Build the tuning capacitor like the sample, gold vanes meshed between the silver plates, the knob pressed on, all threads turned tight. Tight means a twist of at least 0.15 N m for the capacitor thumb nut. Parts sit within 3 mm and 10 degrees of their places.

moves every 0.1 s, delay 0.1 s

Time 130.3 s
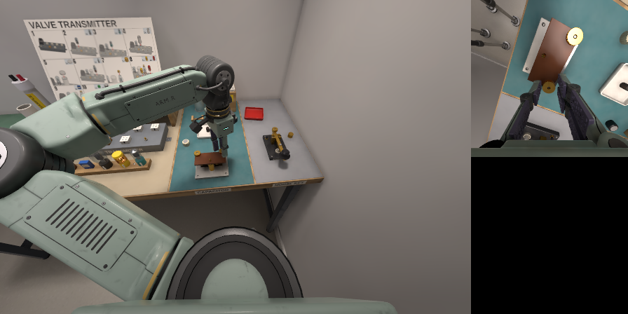C550 R490600343500600500432500573030e424545282

R500500500500446500500
R500500500500445500500e499503501
R500500500500445500500
R500501500500445500500e500500500
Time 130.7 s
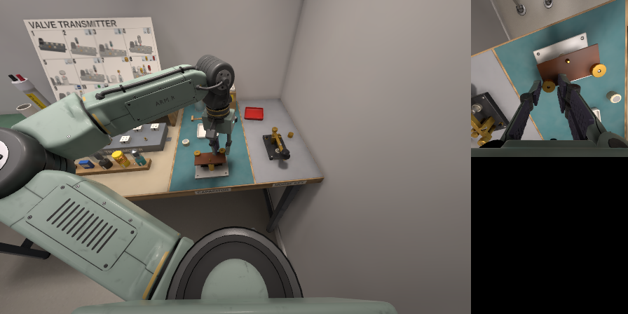C550 R490600343500600500400500501030e424545282

R500500500500446500500e500499499
R500500500500446500500e499505502
R500500500500446500500
R500500500500446500500e500499499
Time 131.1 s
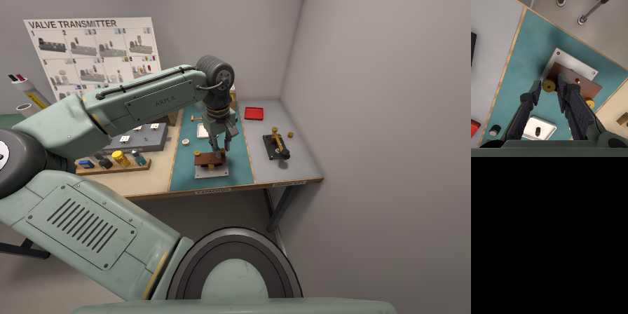C550 R490600343500600500430500429030e424545282

R500499500500446500500e500499499
R500500500500445500500e499502500
R500500500500446500500e499500499
R500500500500457500500
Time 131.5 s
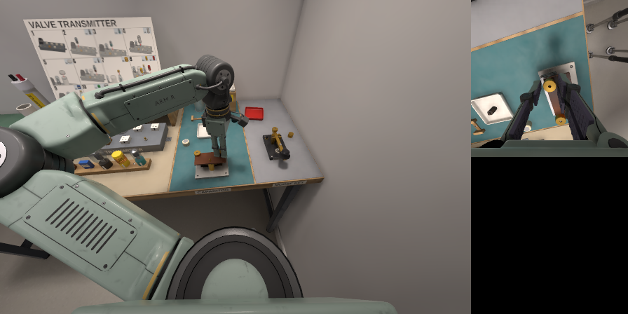C550 R490600343500600500502500400030e424545282

R500500500500471500470
R500500500500495500500
R500500500500518500500
R500500500500537500500
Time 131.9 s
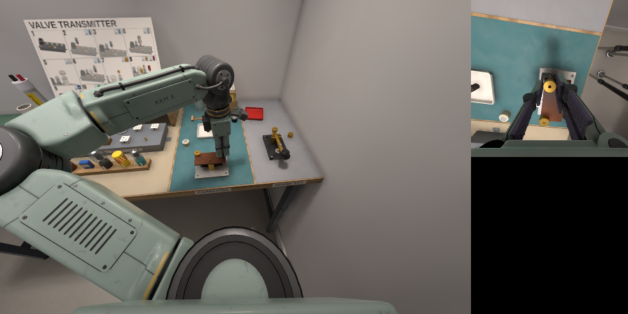C550 R490600343500600500514500401022e424545282

R499500500500549500500e496519507
R499500500500555500500
R500500500500555500500
R500500500500556500500e498516506
